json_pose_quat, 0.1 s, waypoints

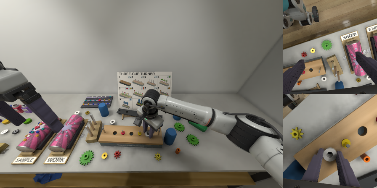R 441 23 71, 1 0 -100, 61 79 1, 32. L 268 350 327, 0 0 -100, 0 100 0, 128. Base. Head 10 38. Camera 153 14 572, 78 13 -61, 17 -99 0
{"right": {"position": [0.441, 0.023, 0.071], "rotation": [0.005, 0.322, 0.947, 0.002], "gripper": 0.032}, "left": {"position": [0.268, 0.350, 0.327], "rotation": [0.001, -0.001, 1.000, 0.000], "gripper": 0.128}, "base": [0.000, 0.000, 0.000], "head": [0.167, 0.662]}

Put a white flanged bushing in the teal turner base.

{"right": {"position": [0.441, 0.023, 0.057], "rotation": [-0.001, 0.323, 0.946, 0.000], "gripper": 0.022}, "left": {"position": [0.270, 0.351, 0.327], "rotation": [0.000, -0.001, 1.000, 0.000]}, "head": [0.164, 0.662]}
